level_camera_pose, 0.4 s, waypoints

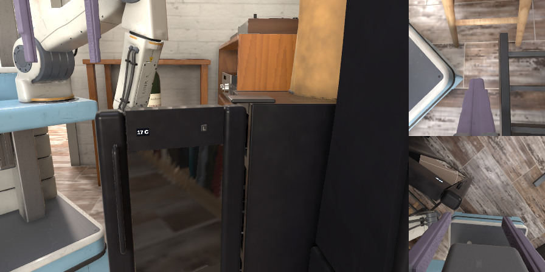R -206 -11 432, 0 100 0, -68 0 -73, 80. L -198 355 708, -11 90 43, 99 6 13, 0. Camera 701, 0 25 97, 100 0 0
R448497358500600500432500427080 L450589427489590543599506513000

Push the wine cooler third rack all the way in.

L455589427493590542599502512000
